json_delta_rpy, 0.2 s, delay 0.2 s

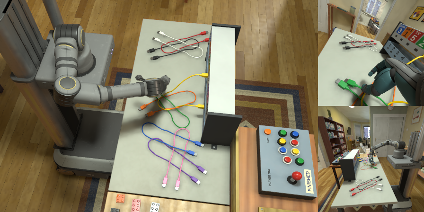R 405 -21 81, -24 20 -95, 64 77 0, 16, tips 12 19 104, 13 60 105, 6 36 62. Base. Camera 496 -831 1262, -6 51 -86, 99 12 0

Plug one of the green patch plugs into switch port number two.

{"arm": {"position": {"x": -4.4, "y": 4.2, "z": -15.9}, "rotation": {"roll": 0.0, "pitch": -0.1, "yaw": 0.3}, "grip": 0.17, "thumb": {"thumb_x": -0.3, "thumb_y": -1.2, "thumb_z": 1.1}, "index": {"index_x": 0.0, "index_y": 2.0, "index_z": 1.1}}}
